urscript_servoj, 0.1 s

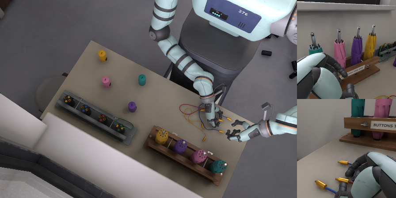R joints 23 6 -64 90 3 -46 104, 335 174 0, -8 71 -69, 99 11 0, 7, tips 14 25 90, 15 54 92, 5 36 62. L joints 6 47 -3 124 92 -69 53, 400 193 181, -13 -70 -71, -98 17 0, 8, tips 15 -25 90, 15 -54 91, 5 -36 62. Torso joints 265. Base. Camera 754 12 1312, -26 -12 -96, -48 88 2
servoj([0.4018, 0.1052, -1.1096, 1.5698, 0.0571, -0.8025, 1.8105]) # right
rq_move(232) # right
set_thumb([0.014, 0.025, 0.090]) # right
set_index([0.015, 0.054, 0.092]) # right
set_middle([0.005, 0.036, 0.062]) # right
servoj([0.1081, 0.8280, -0.0609, 2.1707, 1.6139, -1.2076, 0.9235]) # left
rq_move(229) # left
set_thumb([0.015, -0.025, 0.090]) # left
set_index([0.015, -0.054, 0.091]) # left
set_middle([0.005, -0.036, 0.062]) # left
set_torso([0.265])
set_base([0.000, 0.000, 0.0000])

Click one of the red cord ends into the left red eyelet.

servoj([0.4002, 0.1001, -1.1099, 1.5547, 0.0480, -0.7910, 1.8097]) # right
set_index([0.014, 0.054, 0.092]) # right
servoj([0.1081, 0.8280, -0.0602, 2.1681, 1.6165, -1.2072, 0.9205]) # left
rq_move(228) # left
set_index([0.014, -0.054, 0.091]) # left
set_middle([0.005, -0.037, 0.062]) # left
set_base([0.000, 0.000, 0.0001])
